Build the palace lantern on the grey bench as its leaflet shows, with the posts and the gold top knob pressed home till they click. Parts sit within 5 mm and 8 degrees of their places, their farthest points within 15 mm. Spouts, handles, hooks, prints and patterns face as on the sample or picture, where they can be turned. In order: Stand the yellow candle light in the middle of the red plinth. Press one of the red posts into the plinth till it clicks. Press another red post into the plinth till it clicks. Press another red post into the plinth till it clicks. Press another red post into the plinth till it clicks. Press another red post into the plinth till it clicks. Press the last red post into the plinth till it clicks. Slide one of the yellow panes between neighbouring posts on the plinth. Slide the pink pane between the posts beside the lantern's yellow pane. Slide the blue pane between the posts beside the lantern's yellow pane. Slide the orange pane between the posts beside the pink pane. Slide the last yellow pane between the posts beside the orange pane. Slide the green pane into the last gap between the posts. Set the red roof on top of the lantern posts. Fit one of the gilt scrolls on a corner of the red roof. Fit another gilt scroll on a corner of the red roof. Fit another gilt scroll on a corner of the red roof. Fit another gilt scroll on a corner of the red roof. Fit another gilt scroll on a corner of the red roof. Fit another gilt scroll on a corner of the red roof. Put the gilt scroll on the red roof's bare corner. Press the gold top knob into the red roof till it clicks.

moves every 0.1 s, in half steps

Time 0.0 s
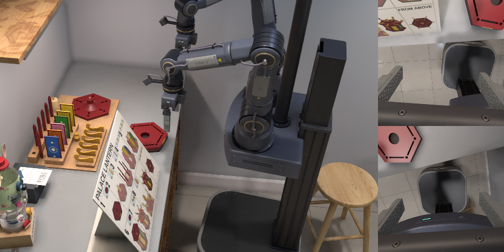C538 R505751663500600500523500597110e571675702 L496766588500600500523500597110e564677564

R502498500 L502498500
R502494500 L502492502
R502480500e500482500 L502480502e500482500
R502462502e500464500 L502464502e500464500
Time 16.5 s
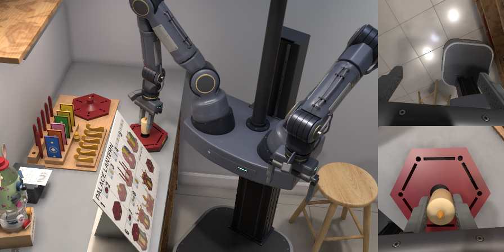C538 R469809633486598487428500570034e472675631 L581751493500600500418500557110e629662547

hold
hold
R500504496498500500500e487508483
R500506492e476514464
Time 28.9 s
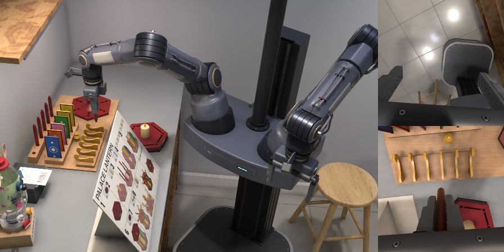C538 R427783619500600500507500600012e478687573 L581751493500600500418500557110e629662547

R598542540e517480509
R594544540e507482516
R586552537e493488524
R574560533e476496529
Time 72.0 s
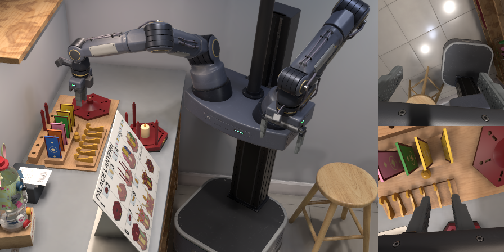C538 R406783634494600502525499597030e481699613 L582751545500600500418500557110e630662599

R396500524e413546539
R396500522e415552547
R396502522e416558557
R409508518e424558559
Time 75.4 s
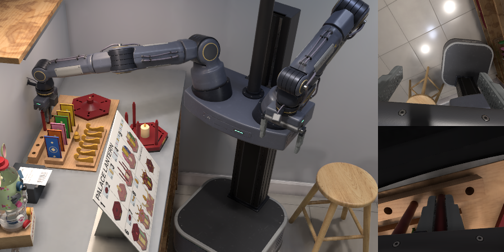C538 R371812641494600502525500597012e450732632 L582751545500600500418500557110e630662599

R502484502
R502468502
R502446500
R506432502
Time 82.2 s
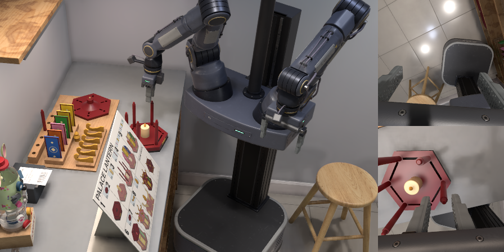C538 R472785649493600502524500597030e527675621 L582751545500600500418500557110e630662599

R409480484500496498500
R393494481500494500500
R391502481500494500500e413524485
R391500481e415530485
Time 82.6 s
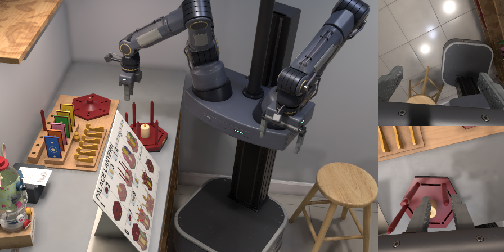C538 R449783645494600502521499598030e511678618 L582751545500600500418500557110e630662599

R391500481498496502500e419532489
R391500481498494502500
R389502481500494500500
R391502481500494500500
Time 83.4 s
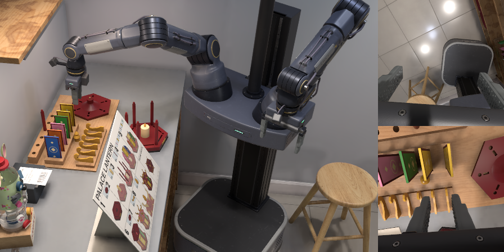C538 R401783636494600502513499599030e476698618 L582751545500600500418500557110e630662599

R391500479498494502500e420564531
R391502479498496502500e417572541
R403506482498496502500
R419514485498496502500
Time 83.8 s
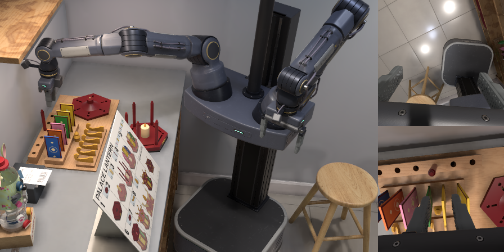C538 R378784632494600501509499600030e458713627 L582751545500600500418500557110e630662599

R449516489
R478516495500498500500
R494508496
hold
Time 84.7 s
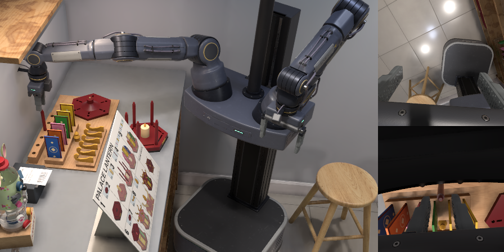C538 R370788630494600500508500600030e452721633 L582751545500600500418500557110e630662599

R504496500
hold
hold
hold
R502508502
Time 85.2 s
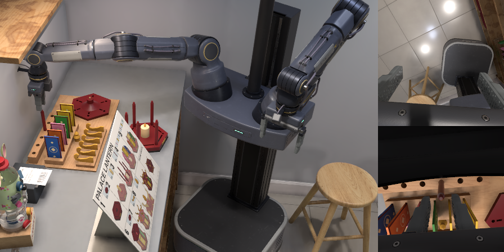C538 R370788630493600500508500600030e452721632 L582751545500600500418500557110e630662599

R502524502
R502550500
R502568500
R502580502
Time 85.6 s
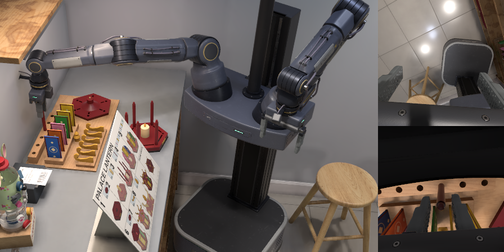C538 R370798630494600501508500600030e451725632 L582751545500600500418500557110e630662599

R502574502
R502556502
R502532500500500500470e496528500
R502514500e500518498
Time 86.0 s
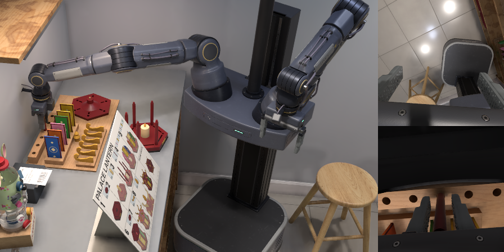C538 R370811630494600501508500600030e450733632 L582751545500600500418500557110e630662599

R502504500
hold
hold
hold
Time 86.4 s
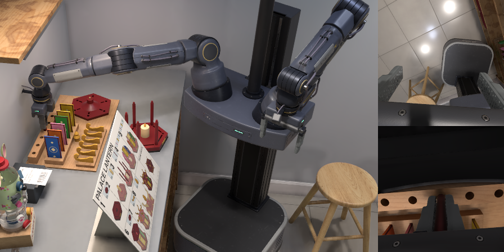C538 R370811630494600501508500600012e450734632 L582751545500600500418500557110e630662599

hold
hold
R502486500
R502468500
R502438500
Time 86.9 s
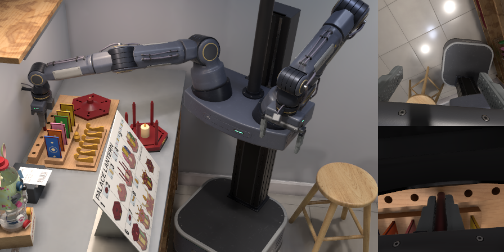C538 R370807630494600501508500600012e450732632 L582751545500600500418500557110e630662599

R504416502
R510404501
R516410501
R524414501e527450484
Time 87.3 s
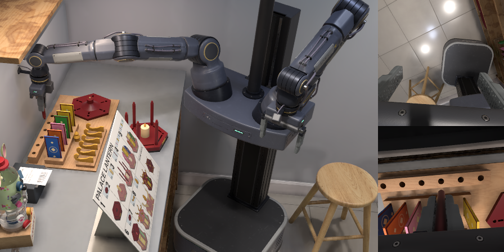C538 R372787630493600500508500600012e453720631 L582751545500600500418500557110e630662599

R534422504e533448478
R546432503
R556440503
R564450504
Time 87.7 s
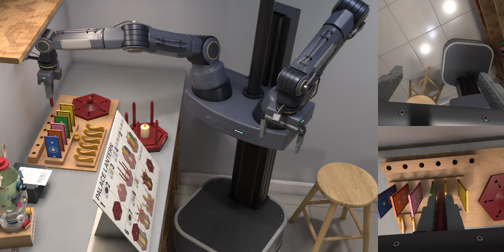C538 R382773631493600500508500600012e462707626 L582751545500600500418500557110e630662599

R572458504
R582468505
R590478506e578446473
R596486506e582452475
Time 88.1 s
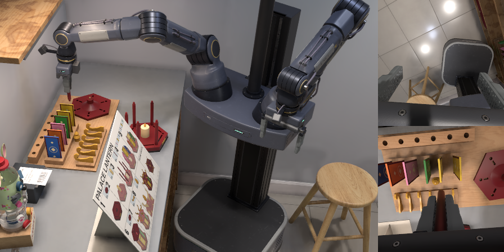C538 R400767631493600500508500600012e477693621 L582751545500600500418500557110e630662599

R606494507e589450482
R608500509e589454488
R610504509e589460492
R612506507e590466496
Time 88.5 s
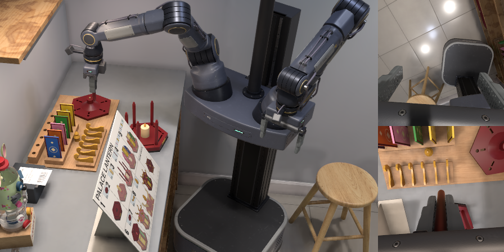C538 R424768633493600500508500600012e497682618 L582751545500600500418500557110e630662599

R612508507
R610508507
R610508507
R608508509e596488506
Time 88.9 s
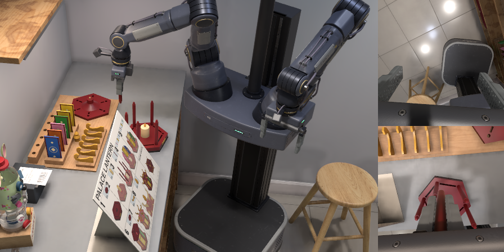C538 R448770634493600500508500600012e518676620 L582751545500600500418500557110e630662599

R606512509e596496506
R602520506e590498510
R594526506e579502511
R584536507
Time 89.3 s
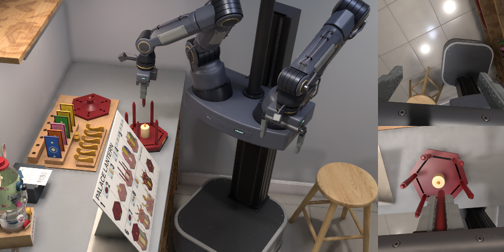C538 R470775635493600501508500600012e537675622 L582751545500600500418500557110e630662599

R576546507500500500500
R566554506
R556564505
R540572504e475508480
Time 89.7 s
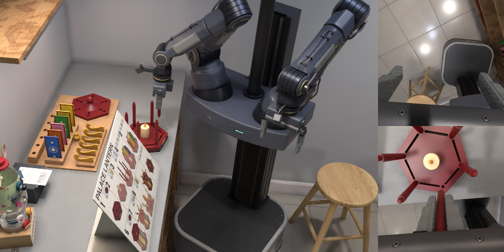C538 R484788636493600501508500600012e544677623 L582751545500600500418500557110e630662599

R528578504e448510469
R518574503e430512466
R508564502e430518466
R504544502e448518473
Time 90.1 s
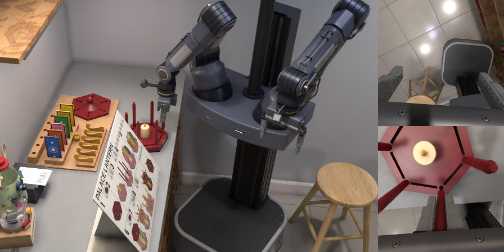C538 R487804636493600501508499600012e531680615 L582751545500600500418500557110e630662599

R502522502
hold
R500502502
hold
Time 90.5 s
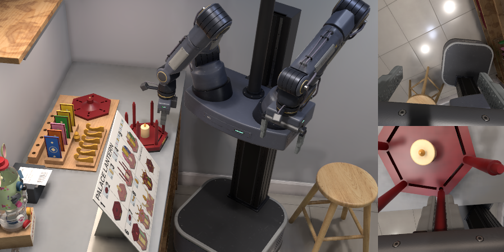C538 R487806636493600501508500600012e527682613 L582751545500600500418500557110e630662599

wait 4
R498500502
hold
hold
hold
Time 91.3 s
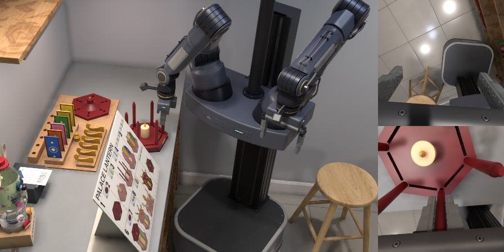C538 R487806636493600501508500600012e527682613 L582751545500600500418500557110e630662599

R502502502
R502504502
R500508504
R500512504
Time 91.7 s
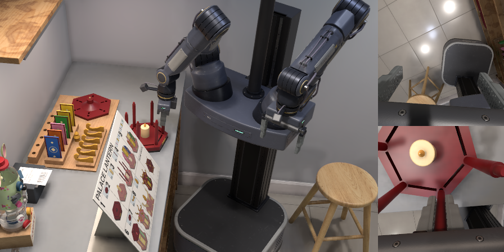C538 R487807636493600501508500600012e526683612 L582751545500600500418500557110e630662599

R500516502
R500520502
R502524502
R502526502
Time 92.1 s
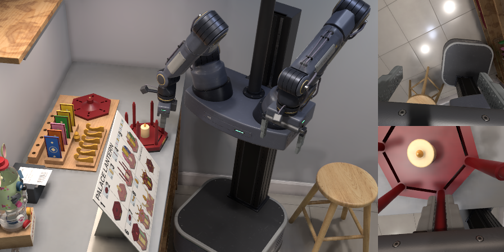C538 R487810636492600500508500600012e524686609 L582751545500600500418500557110e630662599

R500526502502500498500
R500520502
R500514502
R500506502500500498518
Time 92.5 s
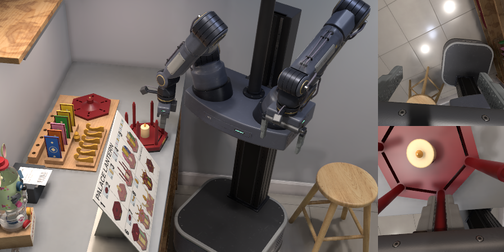C538 R487810636493600501508500600012e524687608 L582752545500600500418500557110e630662599

R502504502
R502500502500500500500
R500498502
hold
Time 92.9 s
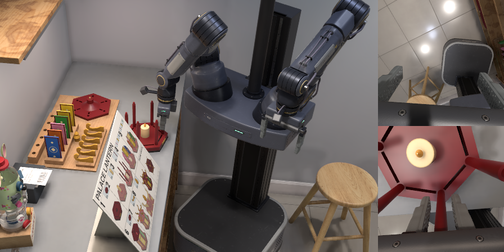C538 R487810636493600501508500600030e524686609 L582751545500600500418500557110e630662599

hold
hold
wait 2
R500488502
R500470502
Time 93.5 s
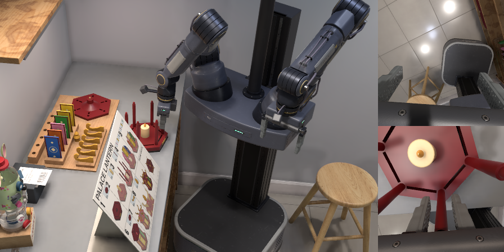C538 R487808636493600501508500600030e524685610 L582751545500600500418500557110e630662599

R500446502e537448554
R500424502e574450565
R500416502e597468558
R496414502500500500496e595484550
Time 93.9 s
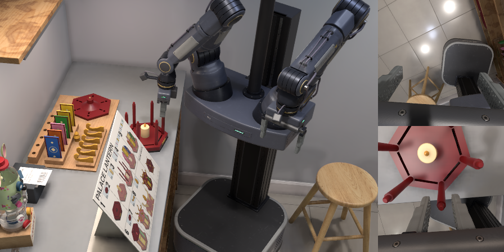C538 R487792636493600500508500600030e538675623 L582751545500600500418500557110e630662599

R478432503
R454454505
R423474507502500498500
R405492508
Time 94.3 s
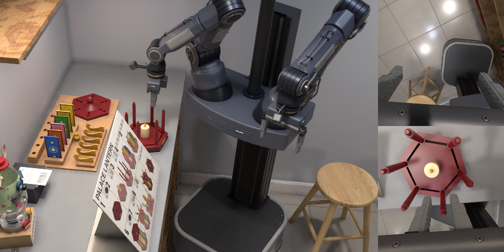C538 R475783637494600501508499600026e539674625 L582751545500600500418500557110e630662599

R395500507500500498500
R393502509498500498500e389510479
R395504509
R397504508500500500500
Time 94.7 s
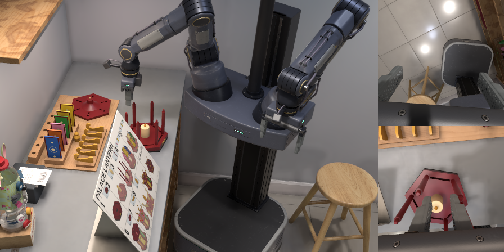C538 R451784638496600501508500600026e514676621 L582751545500600500418500557110e630662599

R399502508500500498500
R397502510e412532495
R397502510498500500500e414538497
R395502507498500500500
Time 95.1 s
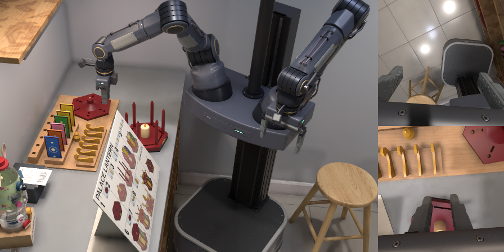C538 R428784640498600500508500600026e495682619 L582751545500600500418500557110e630662599

R395502507
R397504508500500498500
R397504508e419554513
R401504508e425558515
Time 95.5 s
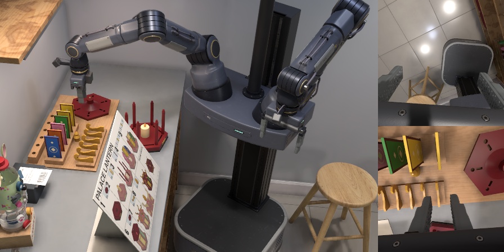C538 R405785642499600501508499600026e476693622 L582751545500600500418500557110e630662599

R409508506498500500500
R428514505
R456516503
R482514501
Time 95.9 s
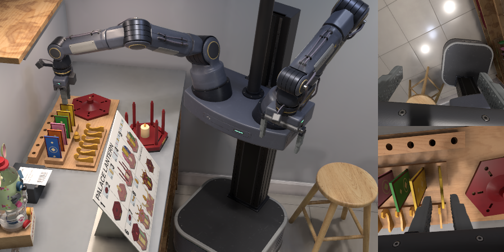C538 R392789643500600500508500600026e464703626 L582751545500600500418500557110e630662599

R496508500
R500500502500500500500
R502498502
hold
hold
